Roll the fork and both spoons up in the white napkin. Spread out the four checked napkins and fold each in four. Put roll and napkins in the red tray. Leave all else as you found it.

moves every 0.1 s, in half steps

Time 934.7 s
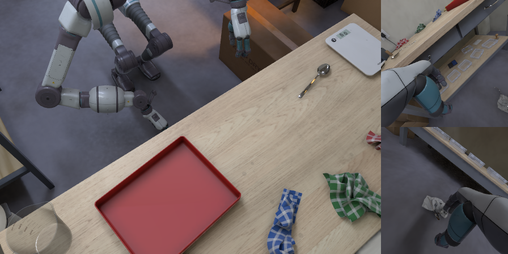C561 R453918481500600500572500430076t521510653i530606655m506606654e324832484 L544764496500600500464500593050t522477653i530407654m506407655e587761610

hold
hold
hold
hold
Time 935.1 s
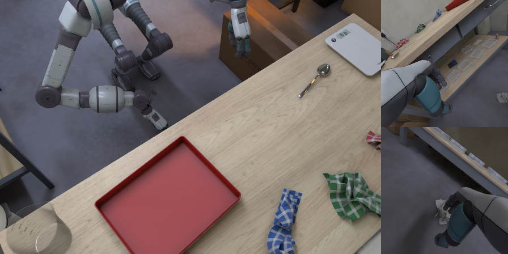C561 R453918481500600500572500430076t521510653i530606655m506606654e324832484 L544764496500600500464500593050t522477653i530407654m506407655e587761610

hold
hold
hold
hold
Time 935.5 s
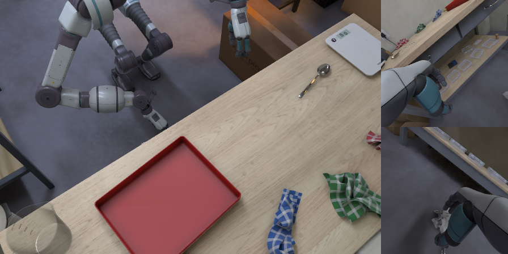C561 R453918481500600500572500430076t521510653i530606655m506606654e324832484 L544764496500600500464500593050t522477653i530407654m506407655e587761610

hold
hold
hold
hold
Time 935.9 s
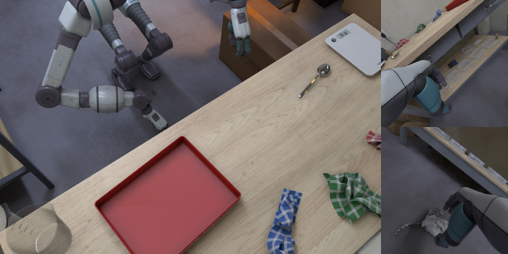C561 R453918481500600500572500430076t521510653i530606655m506606654e324832484 L544764496500600500464500593050t522477653i530407654m506407655e587761610

hold
hold
hold
hold
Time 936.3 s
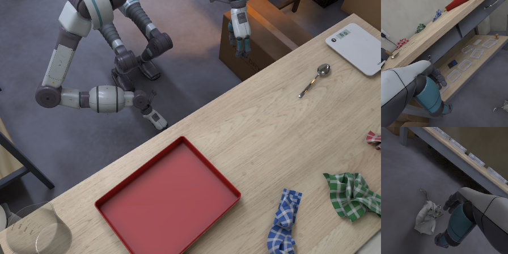C561 R453918481500600500572500430076t521510653i530606655m506606654e324832484 L544764496500600500464500593050t522477653i530407654m506407655e587761610

hold
hold
hold
hold
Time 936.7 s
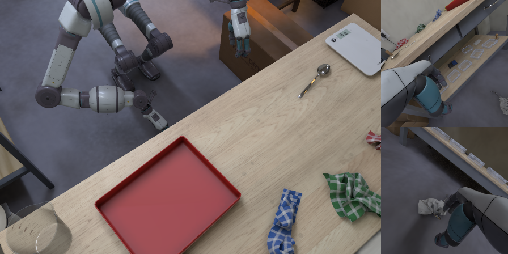C561 R453918481500600500572500430076t521510653i530606655m506606654e324832484 L544764496500600500464500593050t522477653i530407654m506407655e587761610

hold
hold
hold
hold
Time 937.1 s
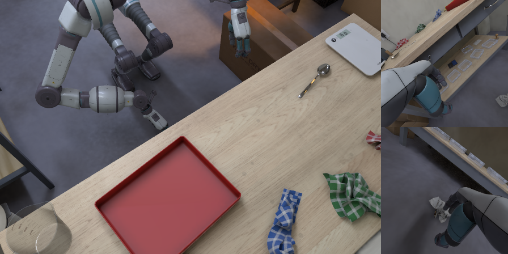C561 R453918481500600500572500430076t521510653i530606655m506606654e324832484 L544764496500600500464500593050t522477653i530407654m506407655e587761610

hold
hold
hold
hold
